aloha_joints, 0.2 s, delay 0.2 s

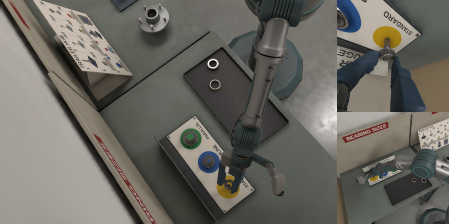R joints -22 75 58 1 9 18, 823 329 91, 56 23 -80, -13 97 19, 35. Torso joints 408. Camera 930 335 1254, -15 -29 -94, -63 76 -14
[-0.392, 1.312, 1.014, 0.009, 0.159, 0.308, 0.39, 0.408]

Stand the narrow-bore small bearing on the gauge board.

[-0.394, 1.320, 1.001, 0.005, 0.159, 0.314, 0.24, 0.409]
